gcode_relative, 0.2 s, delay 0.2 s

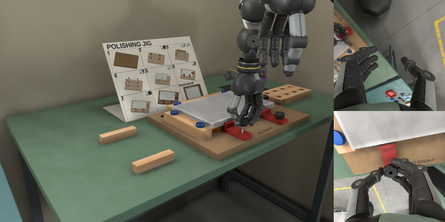R 423 75 80, 0 0 -100, -71 -70 0, 25, tips 0 -19 144, 23 13 145, 0 23 147, -23 13 145. L 381 333 304, 0 0 -100, -19 98 0, 54, tips 0 37 145, 23 -35 146, 0 -35 146, -23 -35 146. Base. Camera 475 886 405, 20 -91 -36, -98 -22 0

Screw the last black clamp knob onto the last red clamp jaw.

T1 G91 G1 X0.5 Y0.0 Z-3.1 A0.0 B0.0 C0.0 S10.2
T2 G91 G1 X0.0 Y0.0 Z0.0 A0.0 B0.0 C0.0 S54.4
